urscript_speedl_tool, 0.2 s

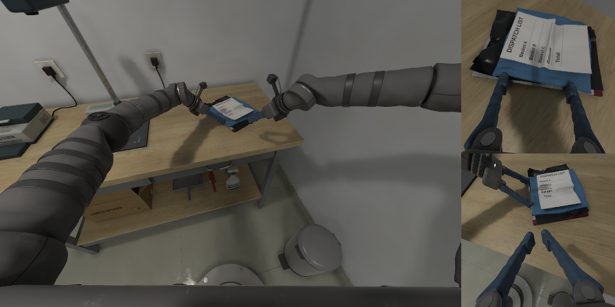R 97 398 556, -45 72 52, 76 0 66, 15. L -85 504 725, 50 74 45, 68 -1 -74, 124. Camera 525, 0 74 67, 100 0 0

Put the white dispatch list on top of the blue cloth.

speedl(in_tool([0.000, 0.000, 0.000, 0.00, 0.00, 0.00]), a=5) # right
rq_move(223) # right
speedl(in_tool([0.000, 0.000, 0.000, -0.01, 0.02, 0.02]), a=5) # left
rq_move(1) # left
